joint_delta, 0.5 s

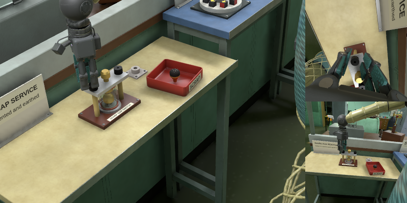R joints 110 6 61 87 113 66 26, 742 169 148, 0 0 -100, 71 -70 0, 35. Torso joints 678. Base. Camera 11 1174 918, 38 -72 -58, -90 -43 -6

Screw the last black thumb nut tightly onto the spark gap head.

R495496491499498485492465 B500500500
